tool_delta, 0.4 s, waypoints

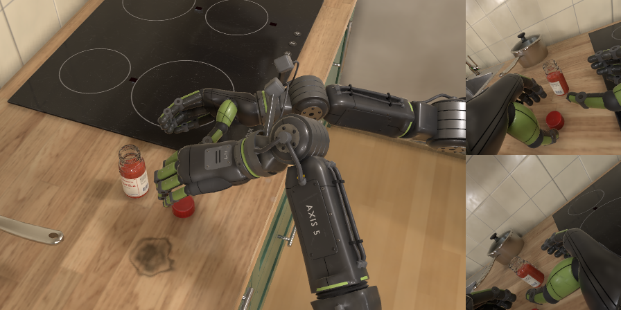R -80 648 628, -72 23 -66, -68 0 74, 74, tips 15 3 125, 21 91 126, 4 92 125, -12 92 122, -27 92 108. L -62 669 537, -27 94 21, 96 26 8, 58, tips 15 -10 124, 21 -83 126, 4 -84 125, -12 -84 122, -27 -86 109. Camera 737, 1 74 67, 100 -1 0

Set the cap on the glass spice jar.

R500500500500500500501t500500500i500500500m500500500r500501500l500503499 L493497545473477500501t500500500i500500500r500500500l500499500
